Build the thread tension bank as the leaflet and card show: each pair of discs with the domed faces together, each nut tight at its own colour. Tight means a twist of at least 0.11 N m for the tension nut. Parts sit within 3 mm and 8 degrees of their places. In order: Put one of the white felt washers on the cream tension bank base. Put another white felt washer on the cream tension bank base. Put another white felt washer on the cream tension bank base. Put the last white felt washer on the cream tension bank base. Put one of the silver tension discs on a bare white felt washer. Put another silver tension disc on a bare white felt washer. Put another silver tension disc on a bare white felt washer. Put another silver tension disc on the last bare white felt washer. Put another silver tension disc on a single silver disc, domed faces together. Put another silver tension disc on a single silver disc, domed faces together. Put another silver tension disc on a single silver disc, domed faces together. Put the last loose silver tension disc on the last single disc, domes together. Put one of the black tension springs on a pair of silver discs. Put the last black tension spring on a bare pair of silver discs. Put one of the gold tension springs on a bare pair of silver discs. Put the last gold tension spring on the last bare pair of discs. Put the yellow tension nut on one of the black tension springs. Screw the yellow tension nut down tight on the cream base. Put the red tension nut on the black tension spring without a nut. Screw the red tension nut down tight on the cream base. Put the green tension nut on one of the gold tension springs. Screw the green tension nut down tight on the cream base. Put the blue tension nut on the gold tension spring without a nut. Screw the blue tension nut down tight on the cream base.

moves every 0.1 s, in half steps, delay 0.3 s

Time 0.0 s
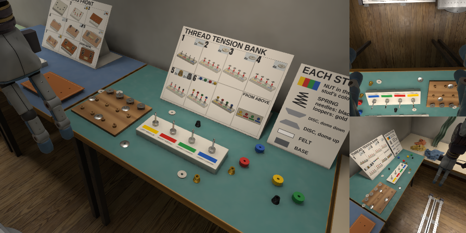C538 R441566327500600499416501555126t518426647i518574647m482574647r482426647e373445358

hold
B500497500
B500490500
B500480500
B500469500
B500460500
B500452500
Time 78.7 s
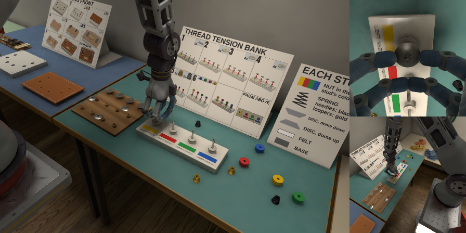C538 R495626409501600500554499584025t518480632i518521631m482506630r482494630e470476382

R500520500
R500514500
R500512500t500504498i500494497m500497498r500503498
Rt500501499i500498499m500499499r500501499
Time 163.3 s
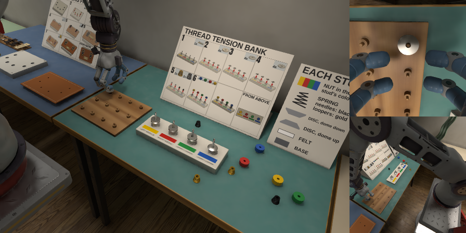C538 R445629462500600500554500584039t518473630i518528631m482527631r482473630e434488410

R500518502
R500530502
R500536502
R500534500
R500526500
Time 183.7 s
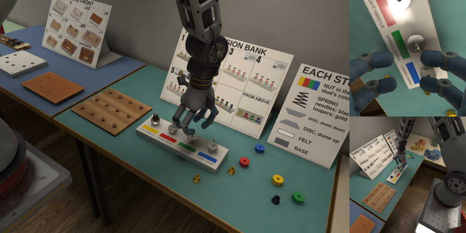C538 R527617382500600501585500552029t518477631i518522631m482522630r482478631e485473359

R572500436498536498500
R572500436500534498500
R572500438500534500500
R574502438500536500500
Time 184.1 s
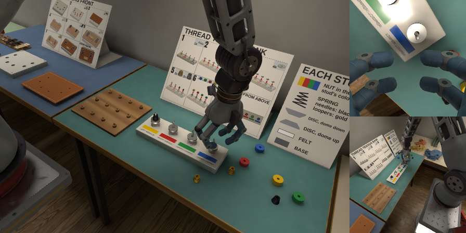C538 R542617368500600500596500528029t518477631i518522631m482522630r482478631e493476350

R574504438498536500500
R572510438498536498500
R569516440498536498500
R565530443500536500500
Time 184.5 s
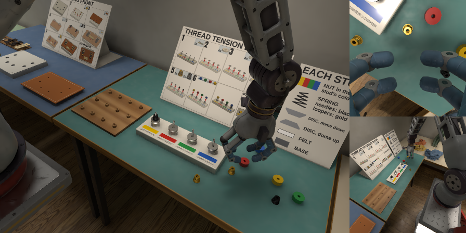C538 R557618355499600500600501502029t518477631i518522631m482522630r482478631e500481341

R558542450500536500500
R540550464500536498500
R523550478498534498500
R509542491498530500500
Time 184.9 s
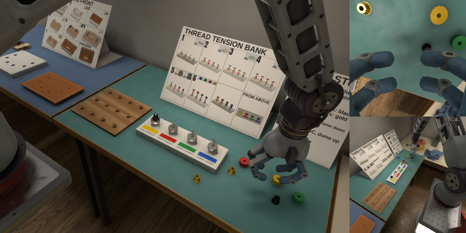C538 R570622344499600500598501479029t518477631i518522631m482522630r482478631e508492334

R502530498500524500500
R500516500
R500506500500504498500
hold
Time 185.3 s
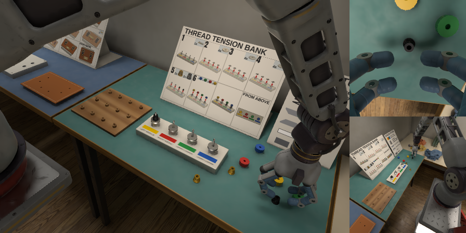C538 R574632340499600500590500457029t518477631i518522631m482522630r482478631e512499333

hold
R498516498
R498534496
R500542496
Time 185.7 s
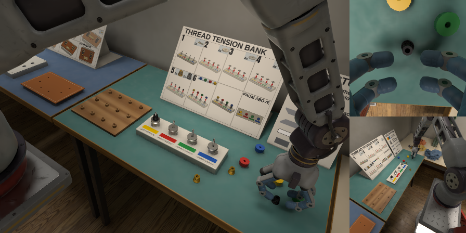C538 R574633340500600500588500453029t518477631i518522631m482522630r482478631e512500333

R500540498
R500534498
R498526500
R500514500
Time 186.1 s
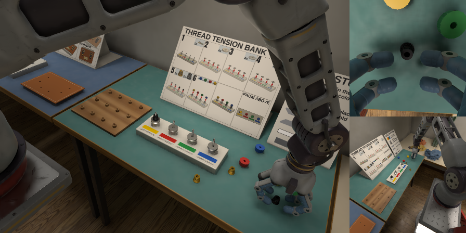C538 R574639339500600500589500453029t518477631i518522631m482522630r482478631e514505333

hold
Rt500502500i500499500m500499500r500502500
Rt500505500i500495500m500496500r500505500
hold
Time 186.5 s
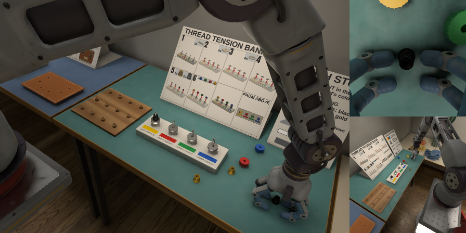C538 R574644339500600500588500453028t518477631i518522630m482522630r482478630e515507333

Rm500496500r500504500
Rt500502501i500496501m500496501r500504501
Rt500502501i500496501m500496501r500504501
Rt500503500i500496500m500496500r500504500
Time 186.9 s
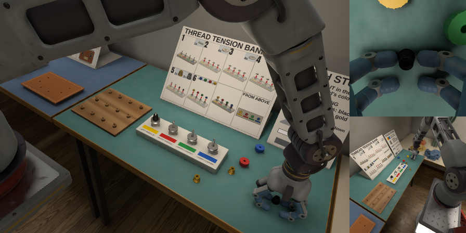C538 R574644339500600500589500453019t518482630i518517630m482518630r482483630e515508333

Rt500499500i500500499m500495500r500505500
Ri500501500m500495500r500505500
Rm500495500r500505500
Rm500496500r500505500
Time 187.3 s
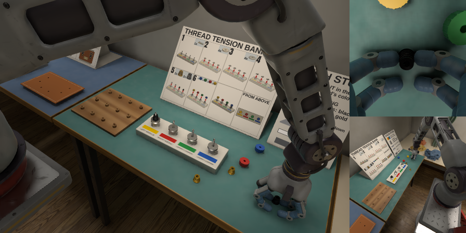C538 R574644339501600500589500453016t518483631i518515630m482514630r482487630e515507333

Rm500496500r500505500
Rm500496500r500504500
Rm500496500
Rt500503499i500497499m500498499r500502499
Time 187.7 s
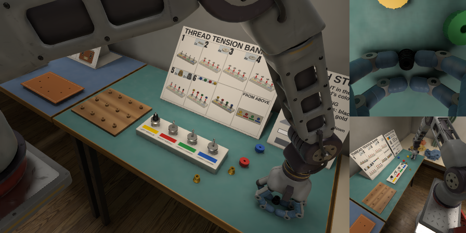C538 R574644339500600500589500453017t518483630i518516630m482508630r482493630e515508333

R498502500t500505498i500495497m500496497r500504497
R498496500t500506498i500494497r500505497
R500488500i500494498m500496498
R500472500t500504499m500496498
R498458502500498500500
R493442507500490500500
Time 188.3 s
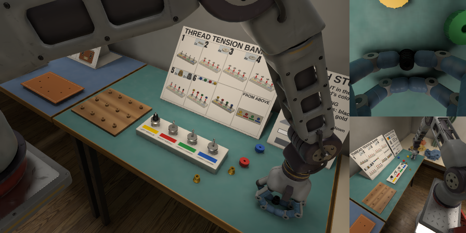C538 R574643339500600500589500453015t518484630i518515630m482507629r482495630e515507333

R484434514500482502500
R473434525500474502500
R462442536500468500500
R451454545500464500500
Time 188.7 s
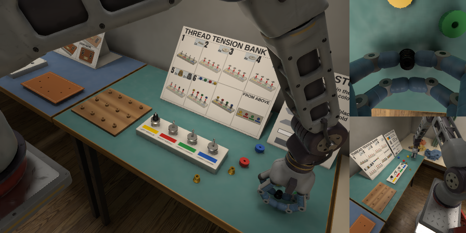C538 R573633340500600500591500458015t518484631i518515631m482507630r482495630e511497333

R446464550500464500500
R441478556500464502500
R439488555500464502500
R439496555500464500500
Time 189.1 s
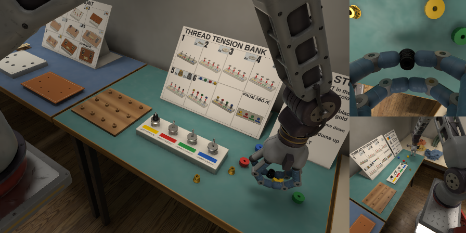C538 R564622348501600500598499480015t518484631i518515631m482507630r482495630e504486338

R439498557500464500500
R437500559502464502500
R439500559502464502500
R439500557500464500500
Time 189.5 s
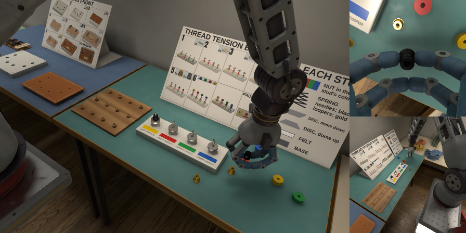C538 R552620360501600500600499507015t518484631i518515631m482507630r482495630e497480346

R439500559500464500500
R437500559500466502500
R439500559502464502500
R439500559502464500500
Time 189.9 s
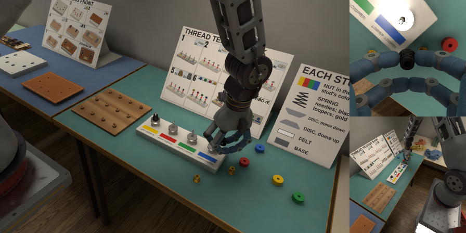C538 R538620372500600500594500533015t518484631i518515631m482507630r482495630e491476354

R439500559500464500500
R439500559500464500500
R441500558500464500500
R448498550502464500500
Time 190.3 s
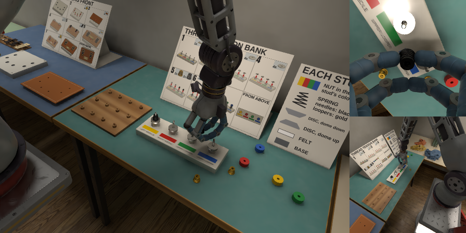C538 R525620385500600500583500556015t518484631i518515631m482507630r482495630e485474363

R459500542502466502500
R472500529500472502500
R482500520500476500500
R491500511
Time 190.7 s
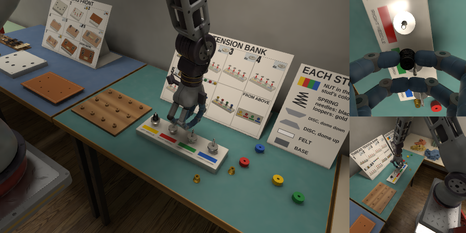C538 R513620396500600500565500576015t518484631i518515631m482507630r482495630e478473370

hold
R500500500500500502500
hold
hold
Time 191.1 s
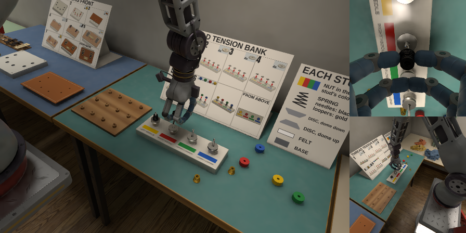C538 R510620400500600500554500584015t518484631i518515631m482507630r482495630e476473372

R500508500
R498516500
R498518500
R500514500500500498500
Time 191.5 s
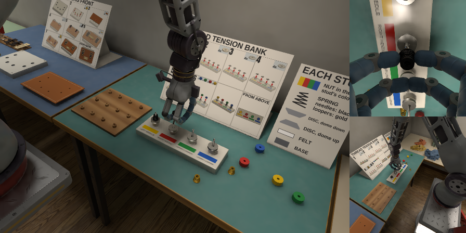C538 R510620400500600500554500584015t518484631i518515631m482507630r482495630e477473372

R502512500
R500514500
R500516500
R500520500
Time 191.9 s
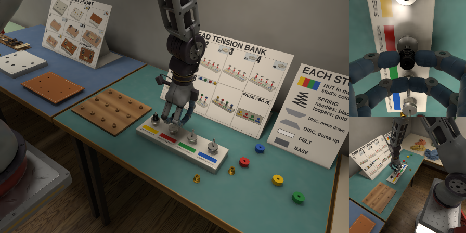C538 R510623400500600500554500584015t518484631i518515631m482507630r482495630e478475374

R500522500
R500524500
R500520500
R500516500t500503499i500495498m500497499r500503499
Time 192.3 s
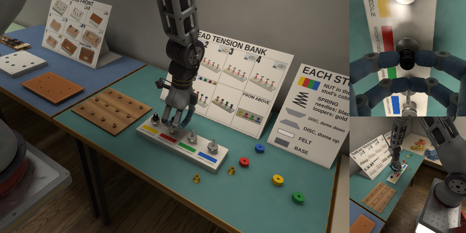C538 R510627400500600500554500584015t518484631i518515631m482507630r482495630e480478375

Rt500501499i500498499m500499499r500501499
Rt500499500i500501500m500501500r500499500
hold
Rt500499500i500501500m500501500r500499500
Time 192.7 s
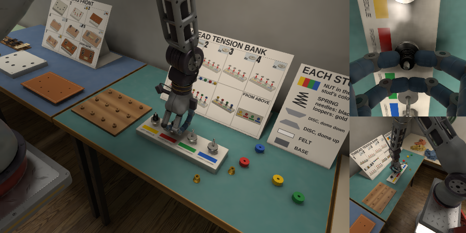C538 R510631400500600500554500584015t518484631i518515631m482507630r482494630e481481377

Rt500499500i500501500m500501500r500499500
Rt500497500i500503500m500503500r500497500
Rt500494500i500506500m500509500r500491500
Rt500493500i500508499m500513500r500486500
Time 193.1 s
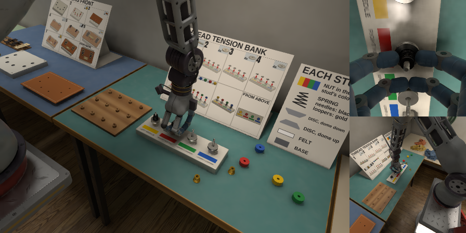C538 R510631400500600500554500584018t518483631i518517631m482509630r482493630e481481376

Rt500496500i500506500
Rt500500499i500502500r500492501
Rt500501500i500499500m500503501
hold
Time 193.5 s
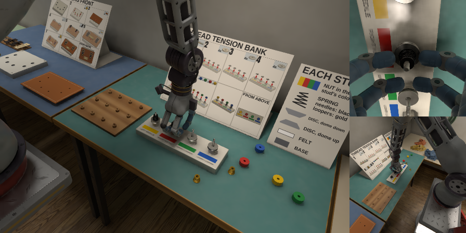C538 R510631400500600500554500584032t518476631i518524631m482520630r482481630e481481376

Rr500499500
hold
hold
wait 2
R500490500
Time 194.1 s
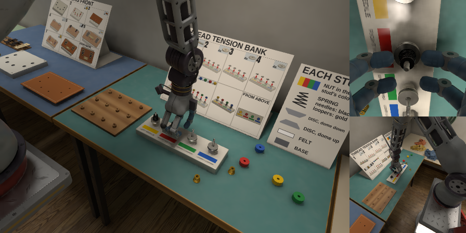C538 R510631400500600500554500584030t518477631i518523631m482522631r482477631e481481376

R500476500
R500462498
R503454492
R512456469500508500500
R518462448500518500500
R524474432500528502500
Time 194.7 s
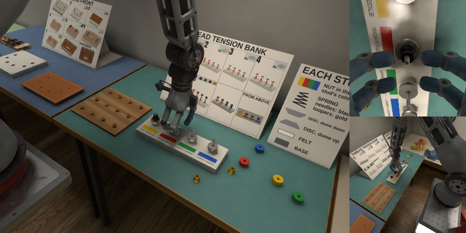C538 R510624399500600500554500584030t518477631i518523631m482522631r482477631e478475373

R524484428500534502500
R525492424498536500500
R525496426498536500500
R525502426500536500500
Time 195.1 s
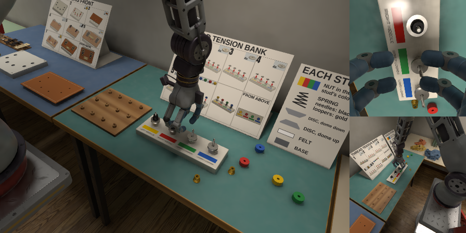C538 R515618386500600501569500573030t518477631i518523631m482522631r482477631e480470363

R525506426500536500500
R522512428498536500500
R522522430498536500500
R519536438498536500500
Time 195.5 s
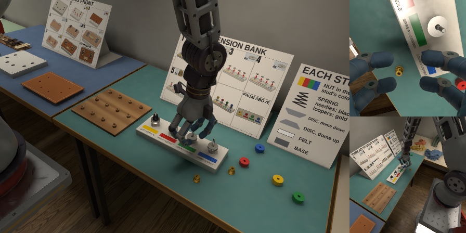C538 R519618372500600501584500555030t518477631i518523631m482522631r482477631e485469354

R514546447500536500500
R508548467500536498500
R500544480498534498500
R497534492498530500500
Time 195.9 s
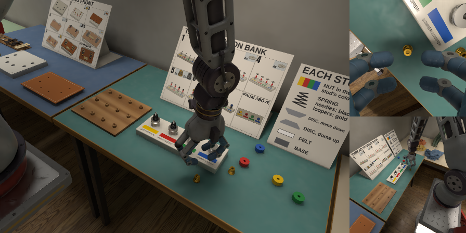C538 R524623358500600500595500531030t518477631i518523631m482522631r482477631e492474347

R498524496500524500500
hold
R500504500500504500500
hold
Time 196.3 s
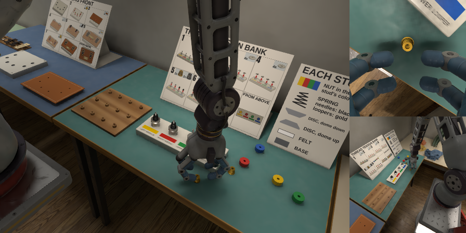C538 R524632354500600500600500506030t518477631i518523631m482522631r482477631e497479346

hold
R500516502
R500534502
R500542502
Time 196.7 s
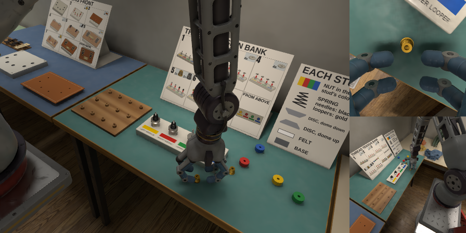C538 R524633354500600500600500504030t518477631i518523631m482522631r482477631e497480347

R498540500
R498534500
R500526500
R500514500
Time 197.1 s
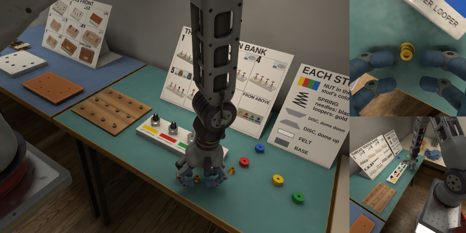C538 R524641355500600500600500504030t518477631i518523631m482522631r482477631e501486348

hold
hold
Rt500502500i500499500m500498500r500502500
Rt500505500i500495500m500495500r500505500
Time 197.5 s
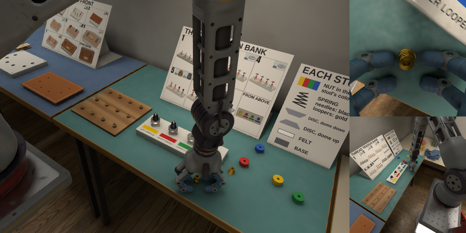C538 R524644355500600500600500504030t518477631i518523630m482522630r482477631e503489349

hold
Rt500504500i500495500m500495500r500505500
Ri500495500m500495500r500505500
Rt500502500i500495500m500495500r500505500
Rt500503500i500495500m500495500r500505500
Rt500498500i500501500m500495500r500505500
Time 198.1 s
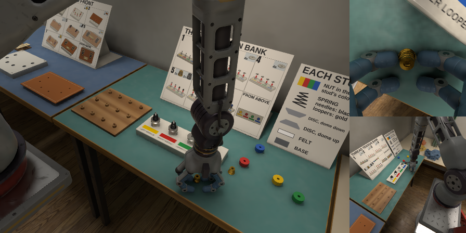C538 R524644355500600500600500504019t518483631i518518630m482517630r482483631e503489349

Rt500498500m500495500r500505500
Rm500495500r500505500
Rm500495500r500505500
Rm500495500r500505500
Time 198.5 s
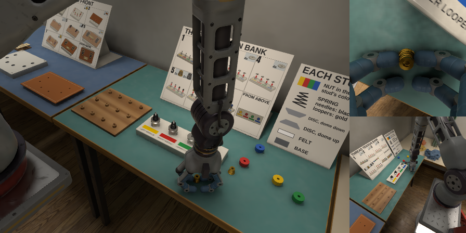C538 R524644355500600500600500504017t518483631i518515631m482511630r482489631e503489349

Rt500504499i500497499m500498499r500502499
Rt500506498i500494498m500496497r500504497
Rt500506498i500494498m500496497r500505497
Ri500494498m500495497
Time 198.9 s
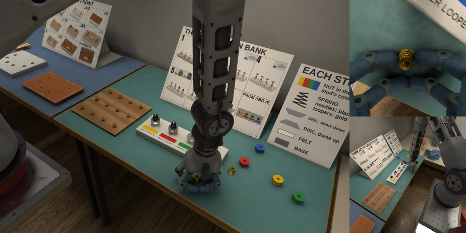C538 R524644355500600500600500504019t518482631i518516630m482506631r482493631e503489349

R500496500
R500490500
R500480500m500496498
R502468500
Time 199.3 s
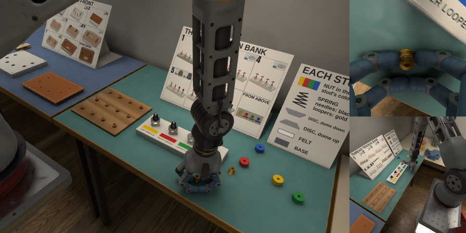C538 R524644355500600500600500504015t518484630i518515630m482506630r482494630e503489349

R502456502500492500500
R501448506500482500500
R502444514500472500500
R504442521500466500500
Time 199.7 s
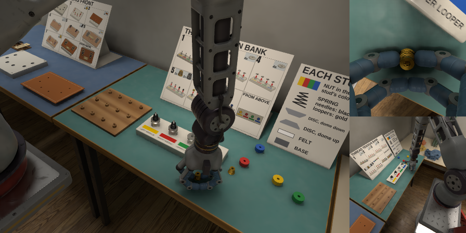C538 R524639355500600500600500505015t518484631i518515631m482506630r482494630e500483348

R504446531500464500500
R503452541500464500500
R504464553500464502500
R501476561500464502500
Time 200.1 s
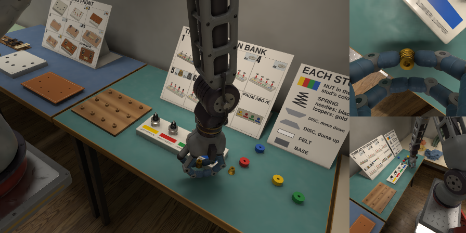C538 R525627358501600500597499526015t518484631i518515631m482506630r482494630e492474348

R501488564500464500500
R500494566500464500500
R502500567502464500500
R503500565502464500500
